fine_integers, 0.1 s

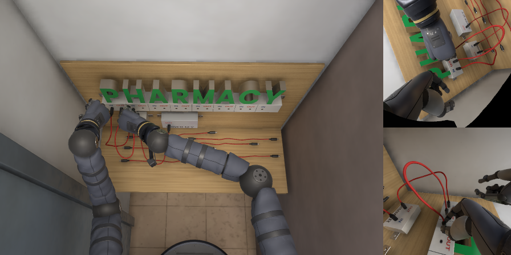R 650 239 303, 79 5 -61, 2 99 10, 0, tips 15 36 125, 16 57 125, 6 45 63, -10 43 56, -22 41 51. L 603 364 399, 46 69 -56, -69 68 27, 11, tips 15 -29 124, 15 -65 125, 6 -44 74, -10 -40 66, -21 -40 59. Base. Camera 190 21 1287, 39 0 -92, 2 -100 0
65027,23944,30301,750,22279,1055,0,1513,3609,12461,1638,5658,12539,624,4492,6287,-1008,4261,5585,-2160,4136,5098,60256,36351,39915,-7239,21417,7320,1064,1508,-2854,12428,1528,-6465,12503,622,-4372,7441,-1020,-4021,6625,-2100,-3953,5931,0,0,0

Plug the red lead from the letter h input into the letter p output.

65296,23917,30195,742,22277,1058,0,1515,3906,12362,1690,5409,12438,619,4498,6286,-1023,4291,5567,-2115,4135,5094,60557,36361,39765,-7234,21441,7332,1049,1510,-2804,12424,1483,-6456,12514,616,-4373,7453,-1024,-4030,6581,-2125,-3971,5882,10,0,-4
